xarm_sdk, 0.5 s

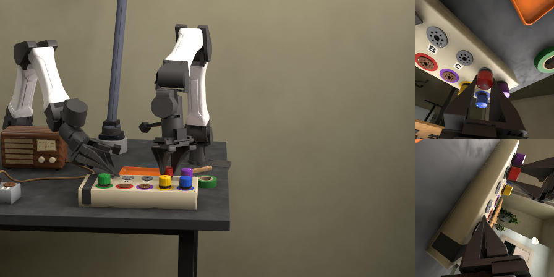R 414 136 59, 55 72 -41, -12 56 82, 0. L 404 273 75, 18 10 -98, -64 77 -3, 30. Camera 2119 642 618, -96 -15 -25, -16 99 2
right.set_servo_cartesian([414.3, 136.4, 58.9, 116.6, 23.0, 153.8])
right.set_gripper_position(0)
left.set_servo_cartesian([403.6, 273.4, 75.1, -178.1, 11.6, -140.1])
left.set_gripper_position(344)

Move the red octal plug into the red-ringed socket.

right.set_servo_cartesian([414.4, 136.3, 58.9, 116.6, 23.1, 153.7])
left.set_servo_cartesian([405.1, 273.1, 75.6, -180.7, 10.4, -140.8])
left.set_gripper_position(289)
